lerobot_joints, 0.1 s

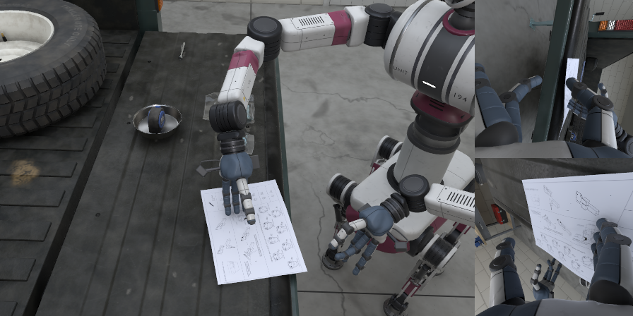R joints 107 35 82 69 116 48 -38, 773 -130 63, 30 56 -77, -36 -68 -64, 126, tips 0 -76 145, 23 74 147, 0 74 147, -23 74 147. L joints 93 37 70 119 -7 67 96, 649 74 4, 88 -25 -41, 36 -20 91, 39, tips 0 29 145, 23 -102 129, 0 -28 147, -23 -102 129. Torso joints 119. Camera 1270 353 882, -51 -53 -68, -73 69 2
{"right_j1.pos": 107.0, "right_j2.pos": 34.9, "right_j3.pos": 81.7, "right_j4.pos": 69.5, "right_j5.pos": 115.6, "right_j6.pos": 47.7, "right_j7.pos": -38.2, "right_grip.pos": 100, "right_thumb_x.pos": 0.0, "right_thumb_y.pos": -76.2, "right_thumb_z.pos": 144.7, "right_index_x.pos": 23.0, "right_index_y.pos": 73.9, "right_index_z.pos": 146.6, "right_middle_x.pos": 0.0, "right_middle_y.pos": 73.8, "right_middle_z.pos": 146.6, "right_ring_x.pos": -23.0, "right_ring_y.pos": 73.6, "right_ring_z.pos": 146.9, "left_j1.pos": 93.1, "left_j2.pos": 37.2, "left_j3.pos": 69.6, "left_j4.pos": 118.9, "left_j5.pos": -7.0, "left_j6.pos": 66.9, "left_j7.pos": 96.0, "left_grip.pos": 31, "left_thumb_x.pos": 0.0, "left_thumb_y.pos": 29.5, "left_thumb_z.pos": 144.8, "left_index_x.pos": 23.0, "left_index_y.pos": -102.3, "left_index_z.pos": 129.3, "left_middle_x.pos": 0.0, "left_middle_y.pos": -27.6, "left_middle_z.pos": 146.8, "left_ring_x.pos": -23.0, "left_ring_y.pos": -102.3, "left_ring_z.pos": 129.1, "t1.pos": 118.9}

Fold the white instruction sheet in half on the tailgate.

{"right_j1.pos": 106.7, "right_j2.pos": 37.1, "right_j3.pos": 82.9, "right_j4.pos": 71.8, "right_j5.pos": 116.3, "right_j6.pos": 46.2, "right_j7.pos": -38.8, "right_grip.pos": 100, "right_thumb_x.pos": 0.0, "right_thumb_y.pos": -76.0, "right_thumb_z.pos": 144.7, "right_index_x.pos": 23.0, "right_index_y.pos": 74.1, "right_index_z.pos": 146.5, "right_middle_x.pos": 0.0, "right_middle_y.pos": 75.4, "right_middle_z.pos": 146.0, "right_ring_x.pos": -23.0, "right_ring_y.pos": 74.2, "right_ring_z.pos": 146.4, "left_j1.pos": 93.2, "left_j2.pos": 37.2, "left_j3.pos": 69.6, "left_j4.pos": 119.0, "left_j5.pos": -6.9, "left_j6.pos": 67.0, "left_j7.pos": 96.0, "left_grip.pos": 31, "left_thumb_x.pos": 0.0, "left_thumb_y.pos": 29.4, "left_thumb_z.pos": 144.9, "left_index_x.pos": 23.0, "left_index_y.pos": -102.2, "left_index_z.pos": 129.4, "left_middle_x.pos": 0.0, "left_middle_y.pos": -28.1, "left_middle_z.pos": 147.1, "left_ring_x.pos": -23.0, "left_ring_y.pos": -102.9, "left_ring_z.pos": 128.6, "t1.pos": 118.6}
